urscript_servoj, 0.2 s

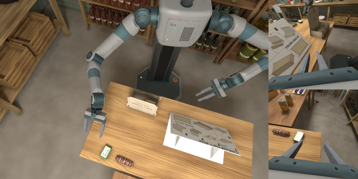R joints 28 48 -22 95 -148 70 33, 726 -501 130, 62 -15 -77, -22 -98 1, 96. L joints 24 75 -55 133 -102 31 -26, 420 203 144, 26 -72 -64, -94 -34 0, 30. Torso joints 799. Base. Camera 938 -238 1305, -42 -2 -91, -8 100 2
servoj([0.4954, 0.8328, -0.3897, 1.6588, -2.5781, 1.2208, 0.5757]) # right
rq_move(63) # right
servoj([0.4216, 1.3039, -0.9677, 2.3245, -1.7734, 0.5432, -0.4556]) # left
rq_move(196) # left
set_torso([0.799])
set_base([0.000, 0.000, 0.0000])

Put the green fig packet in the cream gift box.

servoj([0.4890, 0.8383, -0.3851, 1.6670, -2.5757, 1.2195, 0.5784]) # right
servoj([0.4184, 1.3071, -0.9671, 2.3333, -1.7867, 0.5412, -0.4439]) # left
set_base([0.033, 0.023, 0.0357])
